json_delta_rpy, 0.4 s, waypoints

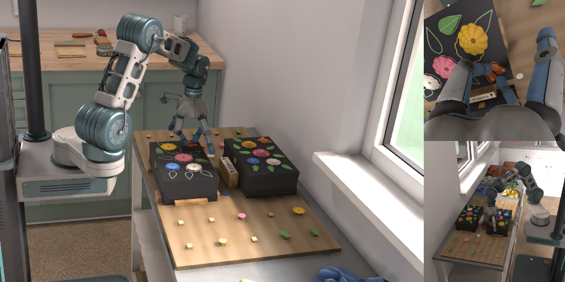R 429 97 117, 0 0 -100, 90 43 0, 19, tips 0 -19 156, 109 0 150, 0 19 156, -109 0 149. Base. Camera 45 -1431 837, 26 87 -42, 96 -26 7

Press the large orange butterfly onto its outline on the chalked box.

{"arm": {"position": {"x": 0.0, "y": 0.0, "z": -2.0}, "rotation": {"roll": 0.0, "pitch": -0.1, "yaw": 0.0}, "grip": 0.13, "thumb": {"thumb_x": 0.0, "thumb_y": -0.8, "thumb_z": -0.1}, "index": {"index_x": 4.1, "index_y": 0.0, "index_z": -3.1}, "middle": {"middle_x": 0.0, "middle_y": 2.2, "middle_z": 1.0}, "ring": {"ring_x": -4.0, "ring_y": 0.0, "ring_z": -2.0}}}
